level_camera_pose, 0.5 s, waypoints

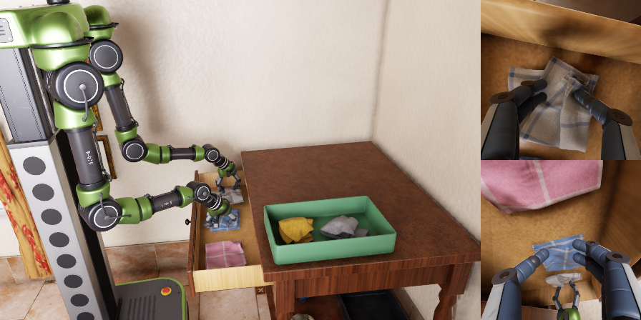R -123 859 1203, -3 90 43, -100 -5 4, 36, tips 0 -27 146, 12 26 146, -12 26 146. L -106 898 1545, 0 98 18, 99 -2 16, 42, tips 0 30 146, 12 -29 147, -12 -29 147. Base. Camera 1542, -2 43 90, 100 5 0
R469715551497590543400495504036t500500500i500500500m500500500 L473724636500598518599498516042t500500500i500500500m500500500 B500500500

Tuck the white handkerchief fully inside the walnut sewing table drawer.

R469715551497591542400495505036 L472721636505598518599492515049t500505500i500495500m500495500
